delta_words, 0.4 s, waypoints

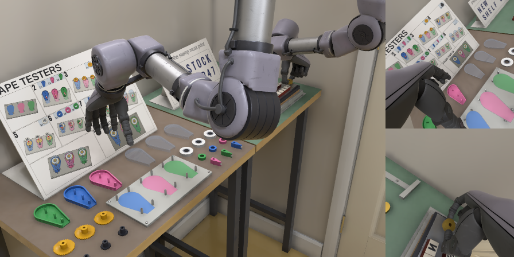R 325 663 1414, -7 99 -8, 68 11 73, 12, tips 15 27 108, 22 62 109, 5 45 63, -12 42 56, -28 40 51. L -185 541 891, 13 98 -14, 54 -19 -82, 96, tips 15 12 123, 26 -105 124, 5 -106 125, -16 -106 122, -40 -102 103. Base. Camera 708, -1 51 86, 100 2 0

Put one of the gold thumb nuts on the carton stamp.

R left 2 down 1 near 3 cw 49 tipright 2 close 12t501505498i500495498m500500500r500500500l500499501 L right 0 tipaway 0 B500500500
